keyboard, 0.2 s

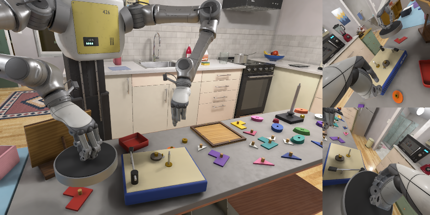R -205 326 462, 0 100 0, 88 0 -48, 29, tips 15 29 134, 25 73 136, 6 75 135, -11 69 131. L 71 349 715, 0 100 0, 18 0 98, 2, tips 16 -37 133, 17 -63 134, 7 -47 79, -11 -44 70. Camera 504, 1 37 93, 100 -3 0

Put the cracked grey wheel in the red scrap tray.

R> x15 L> a24 s38 q4 z7 thumb 0 13 4 index -2 -13 4 middle 0 0 5 ring 0 0 4
